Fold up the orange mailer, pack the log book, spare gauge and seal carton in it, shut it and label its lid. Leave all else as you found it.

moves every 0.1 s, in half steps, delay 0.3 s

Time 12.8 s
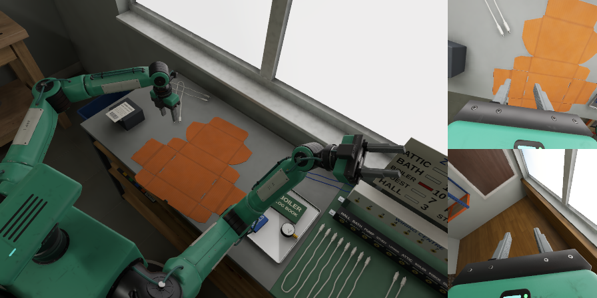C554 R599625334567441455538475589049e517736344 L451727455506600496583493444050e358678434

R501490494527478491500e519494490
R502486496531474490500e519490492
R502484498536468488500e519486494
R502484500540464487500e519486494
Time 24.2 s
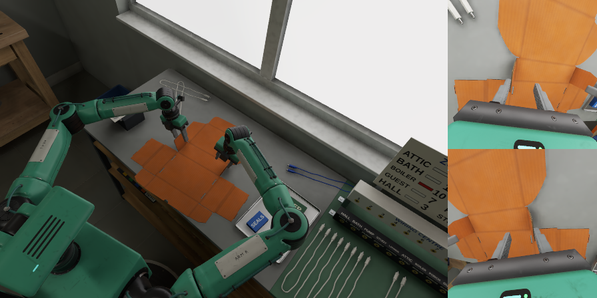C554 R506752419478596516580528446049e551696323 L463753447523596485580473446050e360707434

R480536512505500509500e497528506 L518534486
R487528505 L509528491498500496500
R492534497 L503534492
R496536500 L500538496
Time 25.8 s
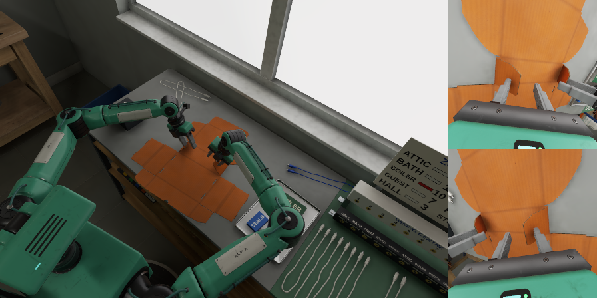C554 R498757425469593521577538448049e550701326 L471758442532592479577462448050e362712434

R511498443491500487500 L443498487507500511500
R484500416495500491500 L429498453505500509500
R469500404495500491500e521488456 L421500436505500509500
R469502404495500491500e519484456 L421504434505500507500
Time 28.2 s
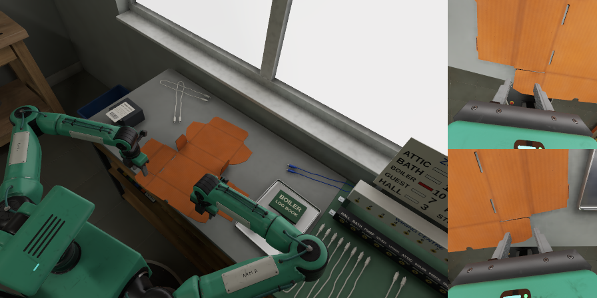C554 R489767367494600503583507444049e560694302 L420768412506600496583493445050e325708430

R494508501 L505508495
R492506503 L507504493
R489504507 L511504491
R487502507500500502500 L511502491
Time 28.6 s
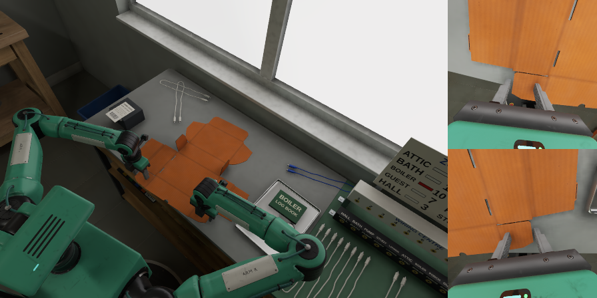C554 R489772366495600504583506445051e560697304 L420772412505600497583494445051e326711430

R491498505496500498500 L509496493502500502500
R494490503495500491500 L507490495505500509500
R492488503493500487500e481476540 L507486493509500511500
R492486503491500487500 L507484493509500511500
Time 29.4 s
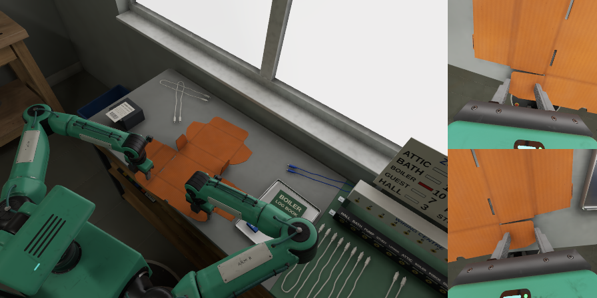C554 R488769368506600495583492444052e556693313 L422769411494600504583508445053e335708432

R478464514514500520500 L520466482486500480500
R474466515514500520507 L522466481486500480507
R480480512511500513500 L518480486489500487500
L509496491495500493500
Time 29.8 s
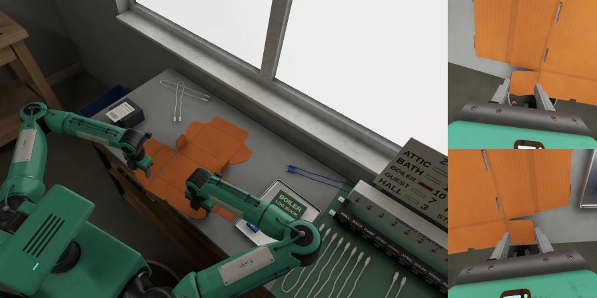C554 R486763369499600500583501444053e556691311 L424763410501600500583500444054e334705432

hold
hold
hold
hold
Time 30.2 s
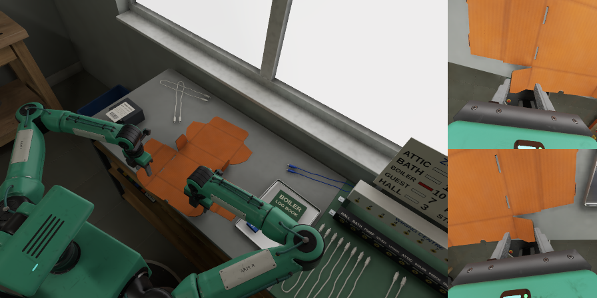C554 R484759370493600504582508444052e558690308 L426759408507600496583492445053e332705431

R480490512509498513500 L518490486491500487500
R465478520515498524500 L531478475485500476500
R457478527519500528500 L540478470481500474500
R452486531519500526500 L546484467481502474500
R450498532515500524500 L546496465484500478500
R452510531512498520500 L544508467486500480500e516520502
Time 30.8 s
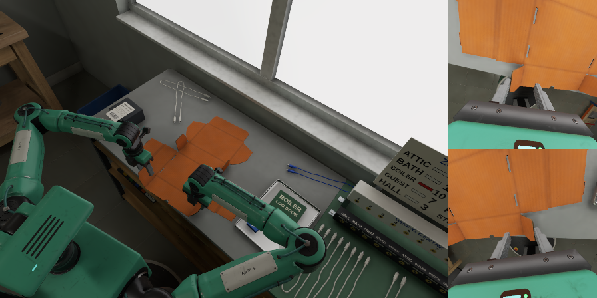C554 R480754373484598511581519445051e558691306 L430755405517598490582481446052e330705431

R459520525510498517500 L540518470488500484500
R467528520510500515500 L531526475491500487500
R480536512e497524510 L520534484495500491500
R490530503 L509530491
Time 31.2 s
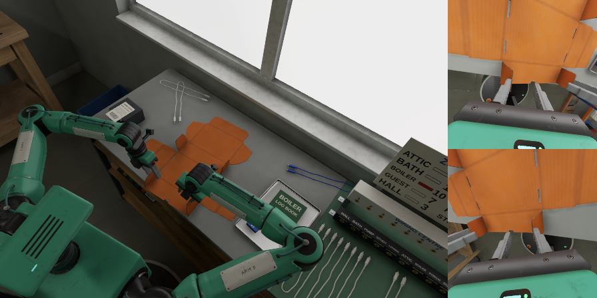C554 R470752379470593520578536448048e558694308 L440752399531593480577463448049e332708432

R494532499 L501534494
R496536500 L500536496
R498532500 L500532498
R500524500 L500524498
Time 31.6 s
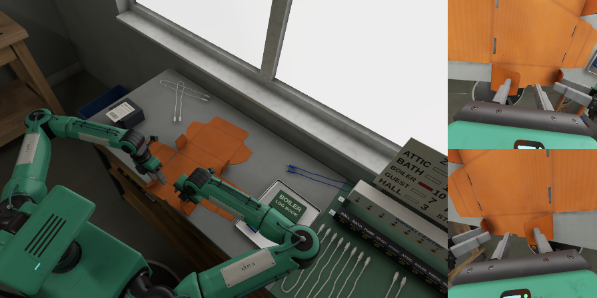C554 R466760382465591523576542449050e557699311 L443760396535591477576458450050e334714432

R500512498 L500512498
R498500498 L498500500e502494500
R500478496505500495500 L496478502506500497500
R505460493510500487500 L492460501517500496500
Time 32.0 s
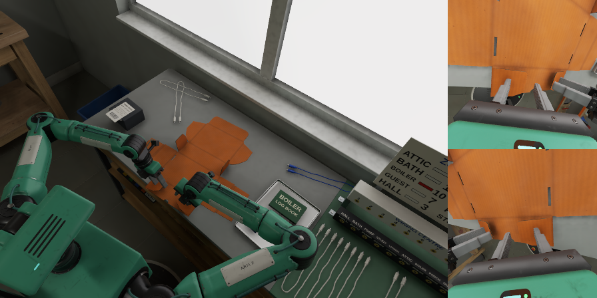C554 R466766382465591523575542450049e557703312 L444766396535591477576458450050e334718431

R512458487511502479500 L483458506524500499500
R520468482509502473500e491452505 L477468511528498503500
R531486477506504468500 L467486520531496508500
R540502472504506466500 L461504526533496510500
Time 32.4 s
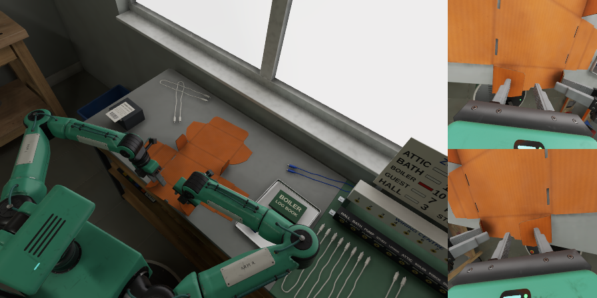C554 R467761381471592527578539451050e557700311 L442761397536592485575461446051e333714432

R538518472500506464500 L461518524533494512500
R533526478498508464460 L467526520533490514460
R522524486502510464460 L478524514535490510460
R511516493506510466460 L489516507533492508460
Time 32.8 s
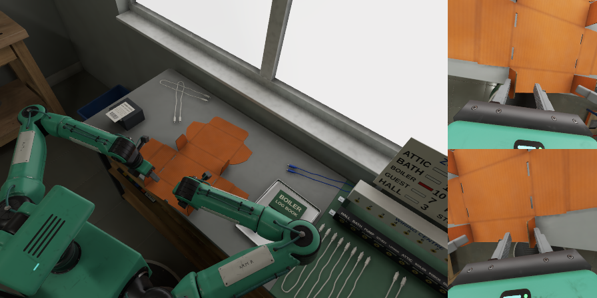C554 R475759376496595532584521450050e556692311 L435759402531595508578479441051e331708431

R504510496505506478470 L496510504522494505500
R502506498499502494500 L500506502506498503500e512494503
R504502500487500509500 L502500502487500509500
R505498505474500517500 L505492505474500517461
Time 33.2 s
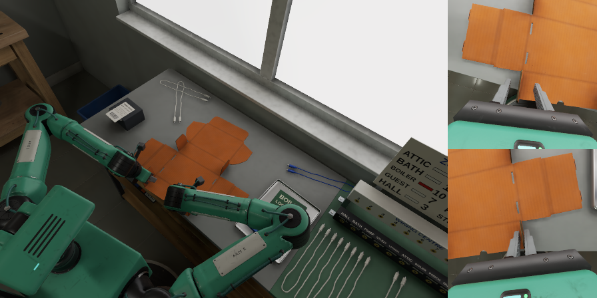C554 R479764374521592533583501444003e551689322 L431764405523592533583499444051e337708433

R507498507467500520500e510500483 L507490505469500521500
R507498507467500522500e508504487 L507492507467500520500
R507500507467500522500 L505494511467500522500
R507500507467500522500 L505496511469500523500
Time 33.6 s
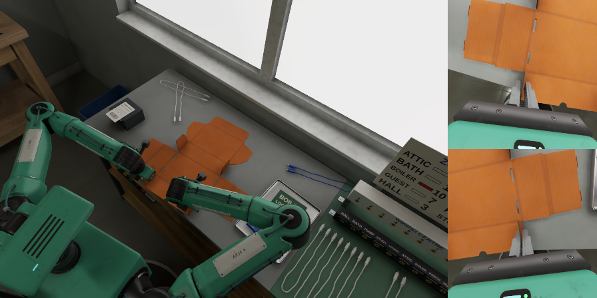C554 R479763375515596522583499444002e551688321 L432764406515596522583500444004e339706433

R509502507467500522500 L505496511469498523500
R509504507465500522500 L505498511469498523500
R509504507465500522500 L505500511471500523500
R507506507467500520500 L505502511471500521500
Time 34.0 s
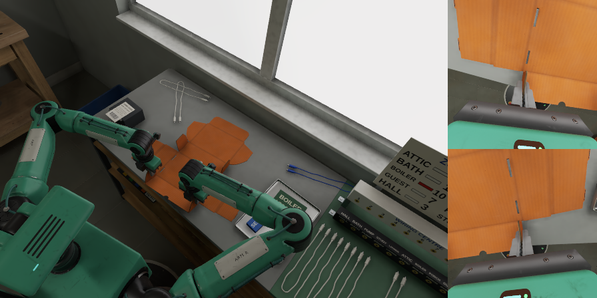C554 R481761377499600498583500444002e552690320 L433762408499600497583500444003e343705434

R507508507467500520500 L505504511471500521500
R507508507472500519540 L503506510476500519540
R504508500491500507540 L500506504495500505540
R497506494513500491540e503486492 L495504495515500492540e486490498
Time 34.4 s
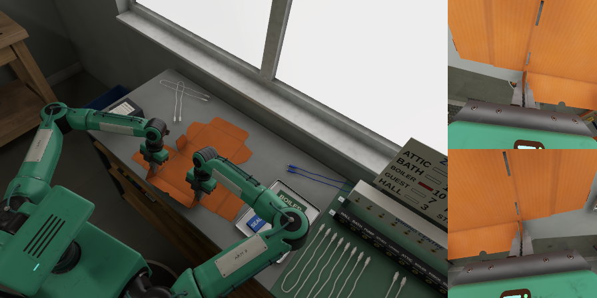C554 R482760379483595474583500444002e551695322 L435761410483595473583499444002e351707434

R491496489524500485521 L491496489524500485521
R496494496524500485500 L496496496524500485500
R526496533519500490500 L520496537518498486500
R557494565517500494500 L539492577514498488500
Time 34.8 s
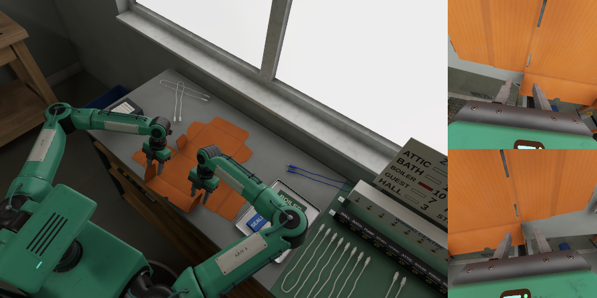C554 R483762379482594472583500444050e551697324 L435762410481594472583500444050e353708434

R578494552515502496500e511496479 L519492593512500487500
R589492517515502496500 L482492586512500487500
R589488478517500494500 L445490574512500487500e428496494
R588490452517500494500 L424492565512500487500e409496487
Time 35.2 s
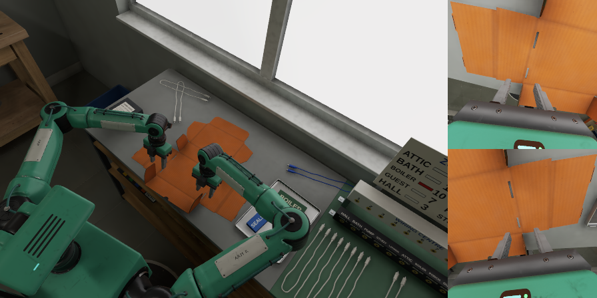C554 R491761388489598486583502444050e552694322 L440761421491598484583499445050e351706434

R589494444517500494500 L416494563512500487500e404500481
R585498450515500496500 L420496559509500489500e412504477
R552496470508500497500 L451496537507500493500
hold
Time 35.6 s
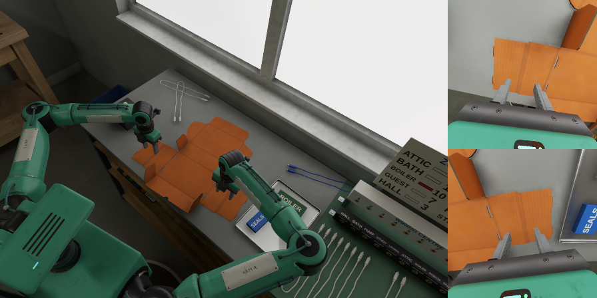C554 R511759382492600498583505444050e559693305 L427760438501600493583495444050e336705432

hold
R498500500
L498498498
hold
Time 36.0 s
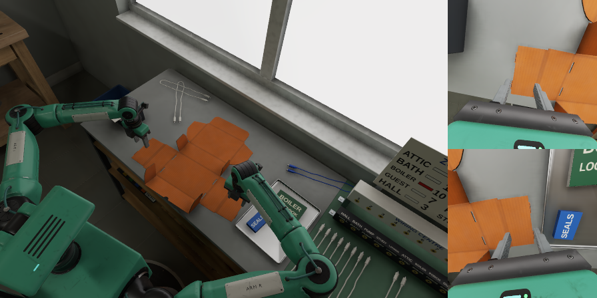C554 R521759377494600504583507445050e563695290 L418759445506600497583493444050e323706429

hold
hold
R502530498500502500500 L502530502
R504558498 L502558504498500500500
R504556498500502500500 L502556504
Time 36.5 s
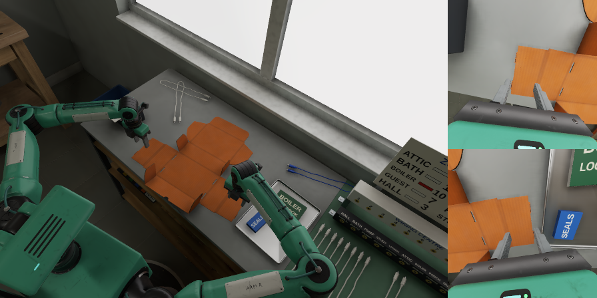C554 R521759377494600504583507445050e563695291 L418759445506600497583493444050e323705429

R502538498502502500500 L502538502
R498524498 L500524500
R496516500e499502508 L500516498
R494508501 L502508496
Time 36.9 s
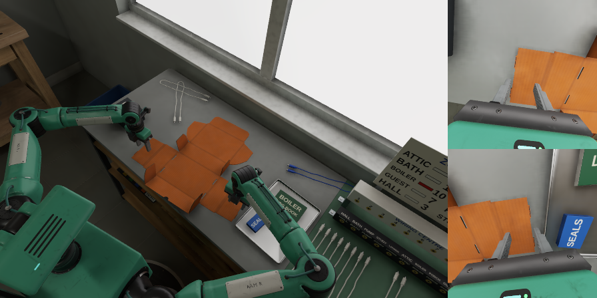C554 R521768377494600503582507444050e563699291 L419769446506600496583493444050e324710429

R492506503 L507506493
R489506507 L509504491
R487504507 L511502489498502500500
R489498505498500498500 L509496493502502502500
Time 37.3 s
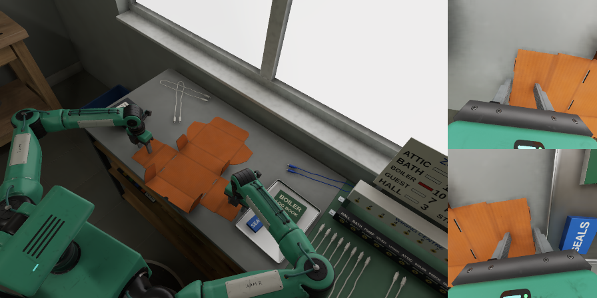C554 R521771377495600504582506443051e563699292 L419772446506600496583493444051e325711429

R494492501493500491500 L507490495507500507500
R494488503491500489500 L507486493509500511500
R492484503491498487500 L507484493509500513500
R492480503 L507480491e521482507
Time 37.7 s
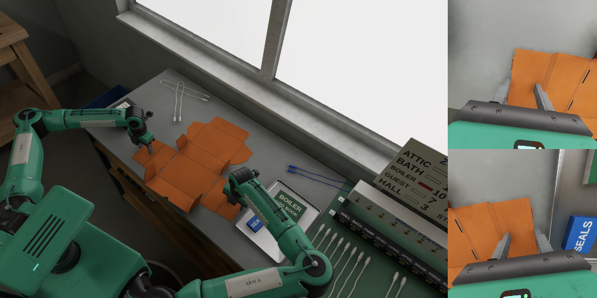C554 R520771378497600502582504443051e562699294 L420772445503600498583496444052e327711430

R489476505502500502500 L507476489498500498500
R485470506507500511500 L512470487493502489500
R483466508510500515500e504492484 L516466486490502483500
R478464514514500518500 L520464484488500480500
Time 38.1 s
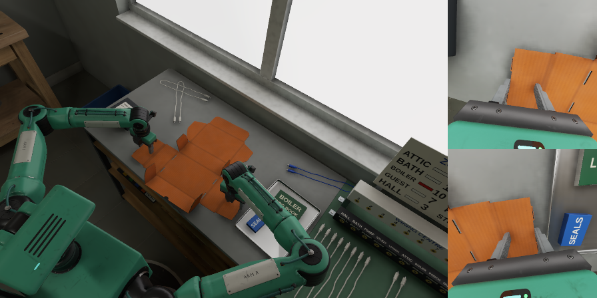C554 R520769378506600496582493443052e561696300 L421769445494600504583507444052e332707431

R476464515514500520500 L522466482486500480500
R480478512510498515507 L518478486
L509494491
L505502493496500496500
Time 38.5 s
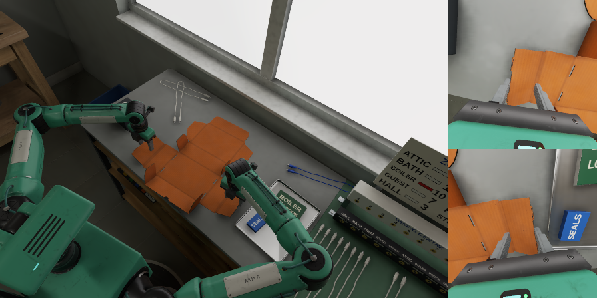C554 R518762380498600502582503443053e562694296 L423762443503600498583497444053e329706431

R494502503502500502500
hold
hold
hold
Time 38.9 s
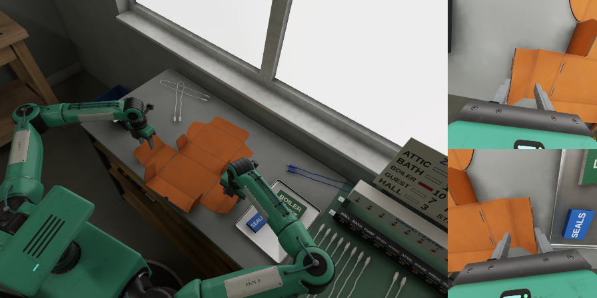C554 R516759381492600505582509443052e562695295 L425759442507600495582491444052e328706430

R480488512509500513500 L518488486491500489500
R465476522516500522500 L531474475484500478500
R457476527519500526500 L540476468483500474500
R452482531517500526500 L544484467483502476500
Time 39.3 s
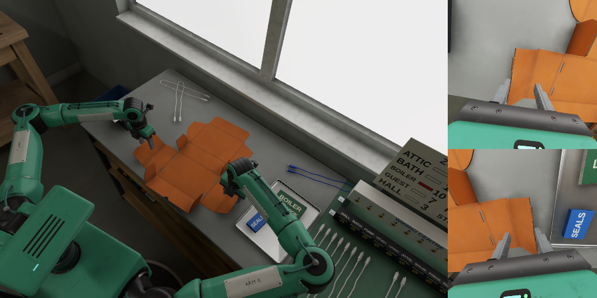C554 R516758381492600505582510443053e562695295 L425758442509599494582490444053e328706430

R450494532514498520500 L546494465486502482500
R452504533509498513510e495506528 L546504465491500489500
R458514527 L542512469495500493500
R472520519502500502490 L529516477
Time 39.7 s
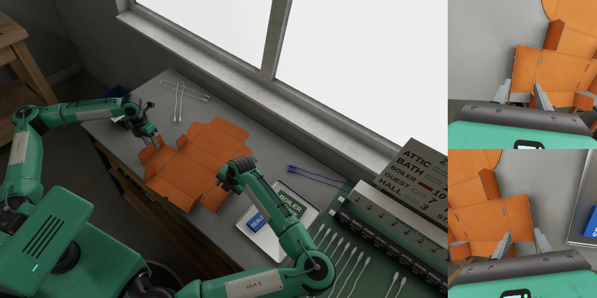C554 R507752387476596517578530445050e562696294 L433752436524596483579470446050e328708430

R513516491498500498500 L487510507502500504500e496494500
R553510464495500493500 L448504532505500507500
R556500456500500500500 L441496535500500498500
R545498463507500509500e514510433 L448498528495500491500
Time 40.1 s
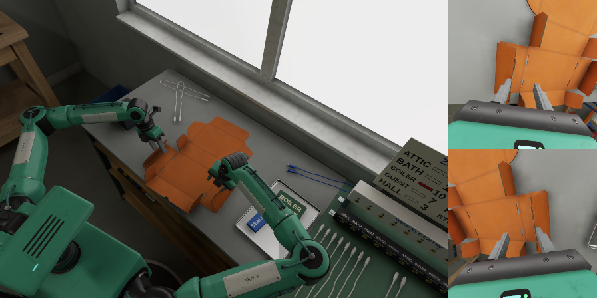C554 R500753392473594519578533447050e561697300 L440754431527594481578467447050e333710432

R542502469509500513500 L455504527491500487500
R537508474509500513500 L463508526491500487500
R509528491505500509500 L487528509495500493500
R483546510 L516544488498500498500
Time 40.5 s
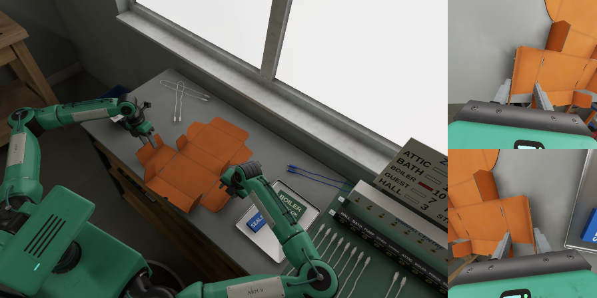C554 R512754383471593520577536447050e564699288 L428754439529593480577465447050e323709429

R472554519502500502500 L529556479498500498500
R470552519 L529554479
R472532517498500496500 L527532479504500502500
R474510515495500491500 L522508481507500509500
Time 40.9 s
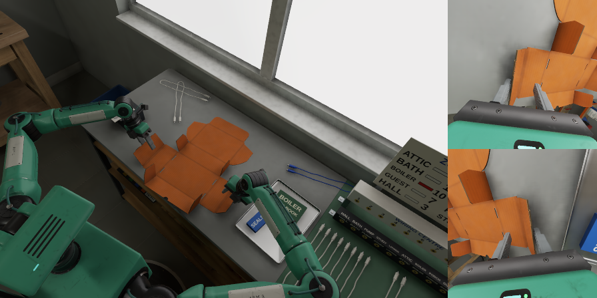C554 R513762383466591523575542448050e565703282 L428762440534591476575459449050e319714427

R483490508493502489500e494480538 L514490488507500509500
R492480503495502491500 L507480493505500507500
R494474501497500494500 L505476495503500506500
R494474501497498494500 L507474495503500506500e515480506
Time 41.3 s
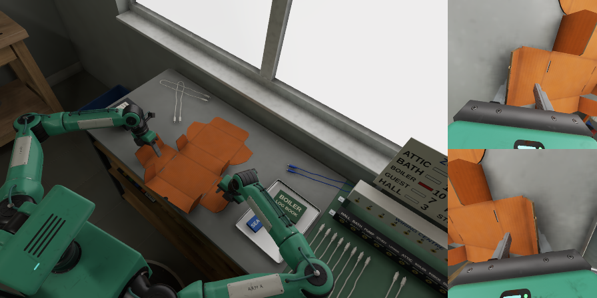C554 R507768387469593521576538447050e564705290 L433768436530593479577463448050e324716429

R491472505497500494500 L509472491505500507500e519478508
R485470508495500493500 L511470489505500507500e523480507
R480468512493500493500 L518468486505500507500e533482510
R474462517493500491500e484470546 L526462481507500509500
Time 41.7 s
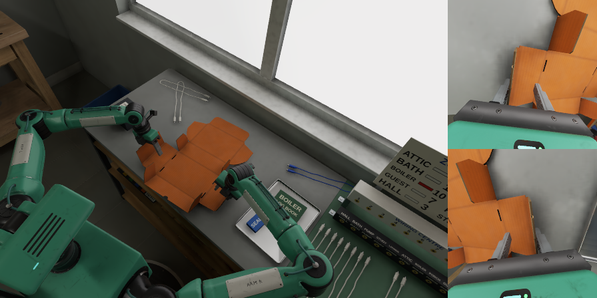C554 R506762387474595518578531446051e563700294 L434763435526595482579469447051e328713430

R465466520493500489500e477468560 L531466474509500511500
R465466522493500487500e477470560 L533466474509500511500
R492490503496500496500e494494517 L505492493502500504500
R520514484504500504500 L478514516496500496500
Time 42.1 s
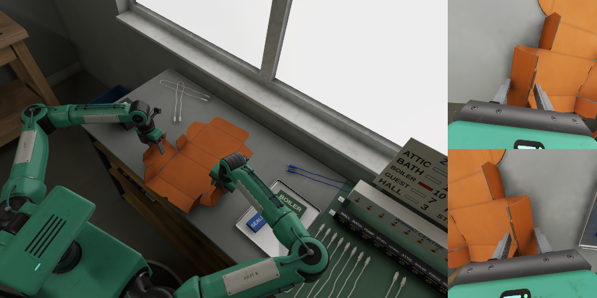C554 R502756391481597513580523444050e560696301 L439756432519597487581477445051e334707432

R531532475 L465532522
R529538475 L468536518
R529522477 L470524519
R529494477 L467496520
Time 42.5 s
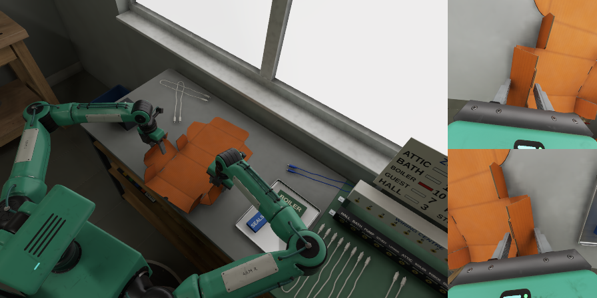C554 R502756390483598512580520444050e559693305 L438756433517598488581480445050e337705433

R527452479498500498500 L472452517502500502500
R522422482497500494500 L476420513503500506500
R511442491 L487442507
Re498488504 L496480500
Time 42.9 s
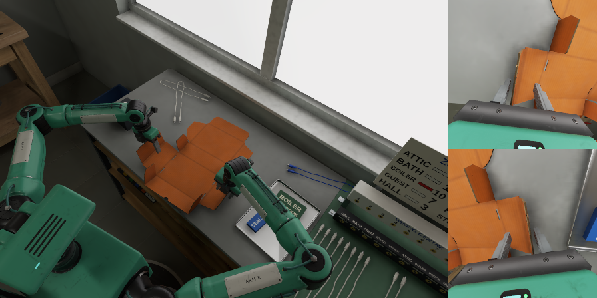C554 R509758385483598512580521444050e562696297 L431758437517598488581480445050e330708431

R500500500498500500500
hold
R498494498500498500540 L498496498502502500510
R496472498500484496540 L498482498504516496500
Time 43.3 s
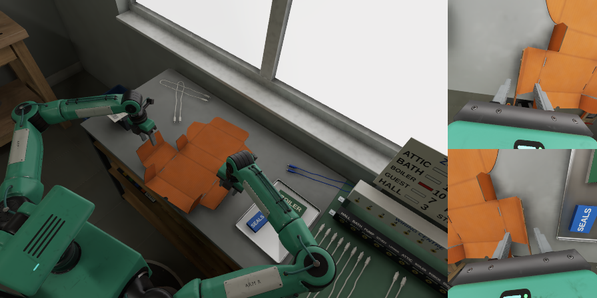C554 R511748384486598511581518444050e562692295 L429748439514598489581482445050e329703431

R494452497499472494540 L500466498505528495500
R474456495499468492538 L505462495505534495500
R457474493499466492500 L513466489507536493500
R446488494499466492500 L522476484507536493500
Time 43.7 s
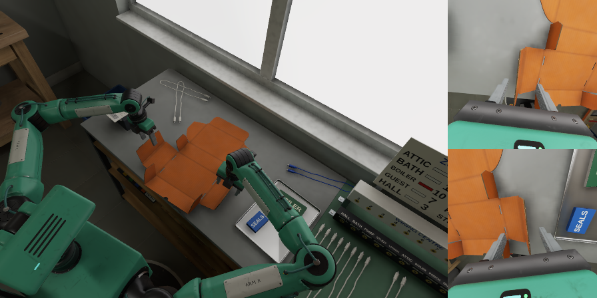C554 R511745384487599509586516451083e561691295 L429746439515598490576482438060e329703431

R442496493499466492500e483484542 L529488479505534495500e525494507
R440498493499466492500e483484542 L533496478505534495500
R440498493501466492500e481488544 L533498476507534493500
R441498491501466492500e481492544 L531498475507534493500
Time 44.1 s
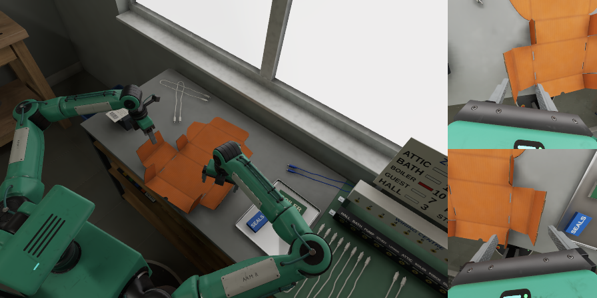C554 R501740383491599505596510474110e559687301 L433740436517598490556482419060e331701431

R441498491499466492500e478490546 L531498475505536493500
R442502493499466494500e476488546 L533498476505536493500
R442506495499466494500 L533498476507534493500
R446516494499466492500 L533498476507534495500
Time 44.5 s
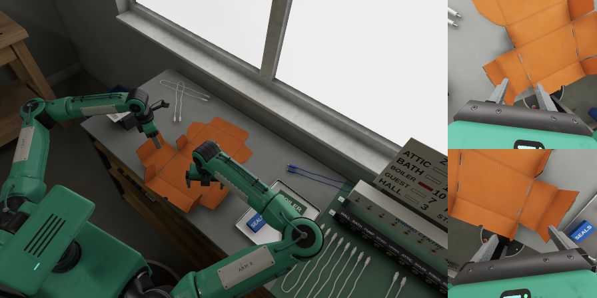C554 R488740381497600503600503501110e555684310 L440740431519598490531484406060e337701432

R450526494501466492500 L533498474505534495500
R460538495501466494500 L531500475505534493500
R468550494499468494500 L531504475507534493500
R472566495499480494500 L531510477507534493500
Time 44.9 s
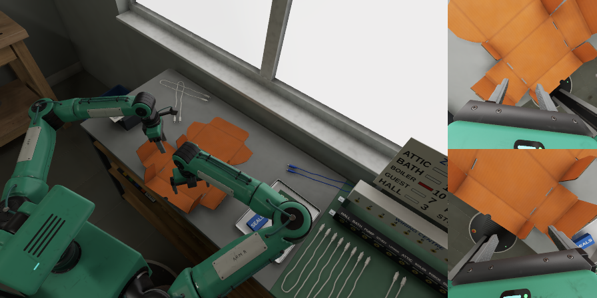C554 R476743380502600502596497527110e549681321 L448740426521597488504487401060e344702433

R472574497500492498500 L529518479505536493500
R480548498502496500500e489522521 L520526484505534493500
R494516497 L514532488507534495500e510514501
L507534491507534495500
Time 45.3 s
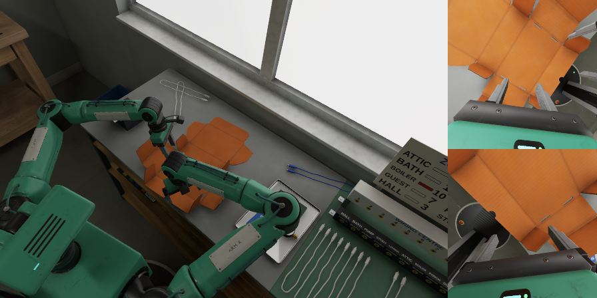C554 R469756380506600503589493545110e545686330 L455742421523596486476492403060e350704434

L503538494507532493500
L500560498505524495500
L500572500502512498500
L498548498500504500500
